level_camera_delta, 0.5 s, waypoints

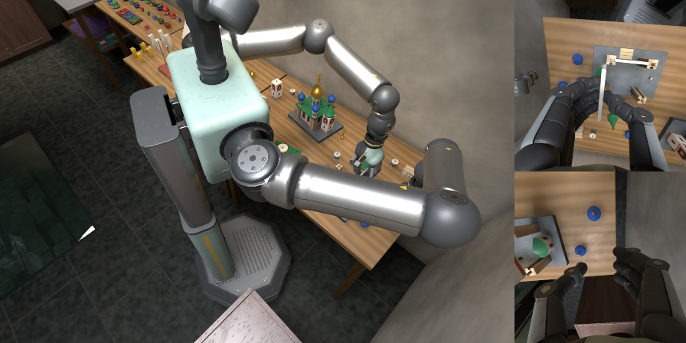R 429 894 435, 0 100 1, 67 0 -74, 39, tips 0 -29 145, 23 27 147, 0 28 147, -23 27 146. L 323 862 562, -3 99 -16, -69 9 72, 0, tips 0 11 144, 23 -6 146, 0 -6 146, -23 -6 146. Base. Camera 1865, -4 82 56, 100 5 0

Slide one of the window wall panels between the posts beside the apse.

R500500500500500500501t500499500i500500500m500500500r500500500 L490510508500500500500t500472484i500515492m500515492r500516492 B499500500
